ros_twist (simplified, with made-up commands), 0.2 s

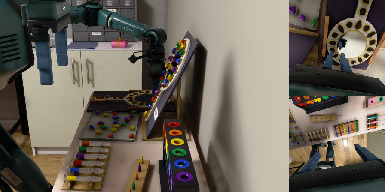R 301 -294 1122, 0 0 -100, 0 -100 0, 110. L 511 299 858, 0 0 -100, 5 100 0, 22. Base. Camera 458 -885 1290, 1 94 -35, 100 -1 1

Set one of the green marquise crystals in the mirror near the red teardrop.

right_twist: {linear: {x: 0.000, y: 0.000, z: 0.000}, angular: {x: 0.00, y: 0.00, z: 0.00}}
right_gripper: {position: 0.110}
left_twist: {linear: {x: -0.151, y: -0.168, z: -0.004}, angular: {x: 0.01, y: -0.01, z: -0.15}}
left_gripper: {position: 0.022}
cmd_vel: {linear: {x: 0.000, y: 0.000}, angular: {z: 0.00}}
